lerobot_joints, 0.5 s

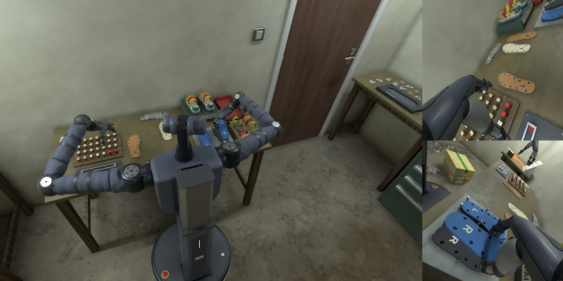R joints 79 73 -74 91 123 -84 -73, 472 -357 71, 1 1 -100, 0 100 1, 56, tips 16 11 124, 23 81 125, 6 84 125, -10 42 58, -22 41 52. L joints 94 83 -74 115 100 -71 -1, 460 332 168, 0 0 -100, -82 57 0, 96, tips 15 12 123, 21 -106 124, 4 -106 125, -13 -107 122, -28 -104 102. Torso joints 588. Base. Camera -654 157 1143, 66 -26 -70, -33 -94 4
{"right_j1.pos": 78.8, "right_j2.pos": 72.9, "right_j3.pos": -74.0, "right_j4.pos": 90.5, "right_j5.pos": 122.6, "right_j6.pos": -83.6, "right_j7.pos": -73.3, "right_grip.pos": 58, "right_thumb_x.pos": 16.4, "right_thumb_y.pos": 11.0, "right_thumb_z.pos": 124.4, "right_index_x.pos": 23.4, "right_index_y.pos": 80.7, "right_index_z.pos": 125.2, "right_middle_x.pos": 6.1, "right_middle_y.pos": 83.5, "right_middle_z.pos": 125.2, "right_ring_x.pos": -10.4, "right_ring_y.pos": 42.1, "right_ring_z.pos": 57.5, "right_little_x.pos": -21.8, "right_little_y.pos": 41.2, "right_little_z.pos": 52.0, "left_j1.pos": 94.3, "left_j2.pos": 83.2, "left_j3.pos": -74.0, "left_j4.pos": 115.5, "left_j5.pos": 100.1, "left_j6.pos": -71.0, "left_j7.pos": -1.1, "left_grip.pos": 100, "left_thumb_x.pos": 15.1, "left_thumb_y.pos": 12.0, "left_thumb_z.pos": 123.1, "left_index_x.pos": 21.1, "left_index_y.pos": -105.7, "left_index_z.pos": 124.2, "left_middle_x.pos": 4.0, "left_middle_y.pos": -106.2, "left_middle_z.pos": 125.3, "left_ring_x.pos": -12.5, "left_ring_y.pos": -106.9, "left_ring_z.pos": 121.6, "left_little_x.pos": -28.1, "left_little_y.pos": -104.4, "left_little_z.pos": 102.2, "t1.pos": 587.9, "forward.pos": 0.0, "left.pos": 0.0, "turn_left.pos": 0.0}

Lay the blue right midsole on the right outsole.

{"right_j1.pos": 74.7, "right_j2.pos": 72.5, "right_j3.pos": -74.9, "right_j4.pos": 90.4, "right_j5.pos": 122.2, "right_j6.pos": -82.9, "right_j7.pos": -79.7, "right_grip.pos": 43, "right_thumb_x.pos": 15.4, "right_thumb_y.pos": 18.0, "right_thumb_z.pos": 124.4, "right_index_x.pos": 22.7, "right_index_y.pos": 77.2, "right_index_z.pos": 124.8, "right_middle_x.pos": 6.1, "right_middle_y.pos": 80.1, "right_middle_z.pos": 124.7, "right_ring_x.pos": -10.6, "right_ring_y.pos": 42.3, "right_ring_z.pos": 57.5, "right_little_x.pos": -21.1, "right_little_y.pos": 40.4, "right_little_z.pos": 52.7, "left_j1.pos": 94.3, "left_j2.pos": 83.3, "left_j3.pos": -74.0, "left_j4.pos": 115.5, "left_j5.pos": 100.1, "left_j6.pos": -71.0, "left_j7.pos": -1.1, "left_grip.pos": 100, "left_thumb_x.pos": 15.1, "left_thumb_y.pos": 12.0, "left_thumb_z.pos": 123.1, "left_index_x.pos": 21.1, "left_index_y.pos": -105.7, "left_index_z.pos": 124.2, "left_middle_x.pos": 4.0, "left_middle_y.pos": -106.2, "left_middle_z.pos": 125.3, "left_ring_x.pos": -12.5, "left_ring_y.pos": -106.9, "left_ring_z.pos": 121.6, "left_little_x.pos": -28.1, "left_little_y.pos": -104.4, "left_little_z.pos": 102.2, "t1.pos": 588.0, "forward.pos": 0.0, "left.pos": 0.0, "turn_left.pos": 0.0}
